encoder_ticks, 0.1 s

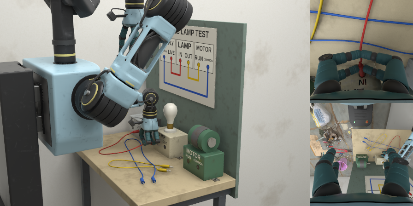R joints 145 14 -90 89 144 -102 -8, 285 16 477, 0 0 -100, 0 100 0, 112, tips 19 -66 131, 19 66 131, -19 66 131, -19 -66 131. L joints 32 39 -32 89 -131 102 104, 488 294 27, -4 0 -100, 17 98 0, 0, tips 19 5 108, 19 -5 108, -19 -11 107, -19 10 107. Torso joints 751. Base. Camera -307 -1123 635, 49 84 -25, 86 -50 0
3698,2203,1026,3066,3690,890,1955,112,19,-66,131,19,66,131,-19,66,131,-19,-66,131,2418,2490,1687,3065,553,3207,3233,0,19,5,108,19,-5,108,-19,-11,107,-19,10,107,751,0,0,2048

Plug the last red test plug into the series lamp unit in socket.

3700,2204,1027,3067,3691,890,1957,112,19,-66,131,19,66,131,-19,66,131,-19,-66,131,2412,2494,1689,3073,556,3210,3237,0,19,-6,98,19,12,91,-19,4,94,-19,-5,94,751,0,0,2048
